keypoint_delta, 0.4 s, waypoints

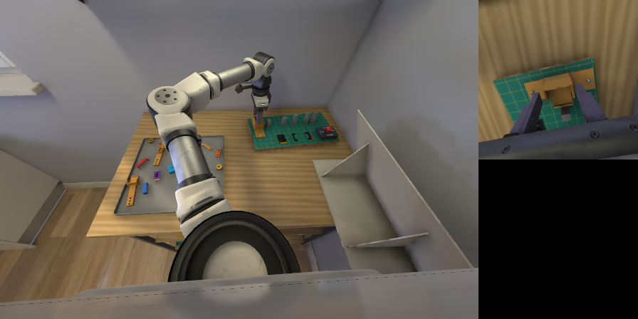R 82 480 585, 0 100 0, -14 0 99, 53. Base. Head -3 54. Camera 570, 0 81 58, 100 0 0

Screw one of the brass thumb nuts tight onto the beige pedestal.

R457473439500499501500499501 B500500500
